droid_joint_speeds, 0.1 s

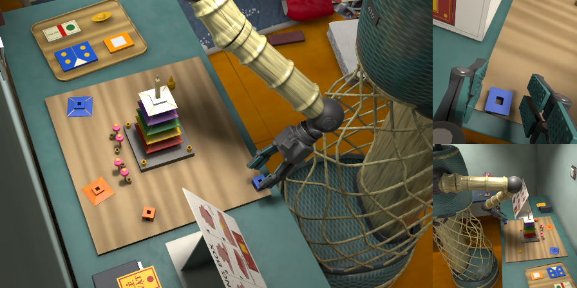R joints 85 -7 36 125 19 87 146, 425 114 78, 66 17 -73, 24 -97 -1, 52. Torso joints 822. Camera 822 884 1478, -18 -52 -83, -97 22 7

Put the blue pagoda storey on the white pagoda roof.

[-0.14, -0.01, -0.08, -0.15, -0.09, -0.03, 0.00, 0.54, 0.001]
